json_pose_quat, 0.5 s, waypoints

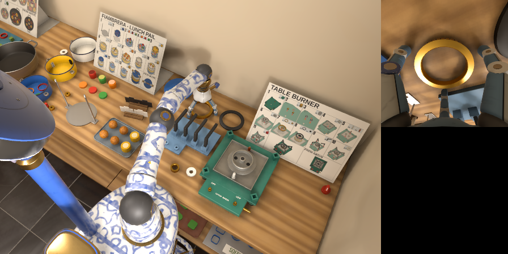R 698 133 875, 0 1 -100, -78 -63 0, 140, tips 0 -78 147, 67 39 147, -68 39 147. Base. Camera -159 -340 2079, 49 31 -81, 54 -84 1
{"arm": {"position": [0.698, 0.133, 0.875], "rotation": [0.002, -0.902, 0.432, 0.003], "gripper": 0.140, "thumb": [0.000, -0.078, 0.147], "index": [0.067, 0.039, 0.147], "middle": [-0.068, 0.039, 0.147]}, "base": [0.000, 0.000, 0.000]}

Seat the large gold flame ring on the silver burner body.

{"arm": {"gripper": 0.112, "thumb": [0.000, -0.064, 0.147], "index": [0.054, 0.031, 0.147], "middle": [-0.055, 0.032, 0.147]}}
